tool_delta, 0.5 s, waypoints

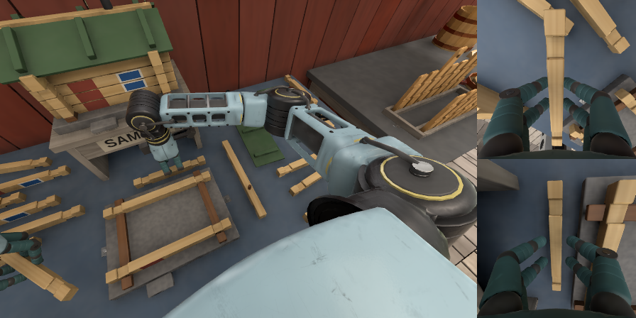R -203 483 327, -3 100 8, 42 9 -90, 28, tips 19 -22 131, 19 22 131, -19 22 131, -19 -22 131. L -451 447 47, -1 100 0, 42 0 91, 15, tips 19 15 130, 19 -17 130, -19 -16 130, -19 15 130. Base. Camera 1339, 0 81 58, 100 0 0

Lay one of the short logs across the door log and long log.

R500500501499499500501t500500500i500500500m500500500r500500500 L405620486500499572485t500474486i500541472m500541471r500462474 B500500500
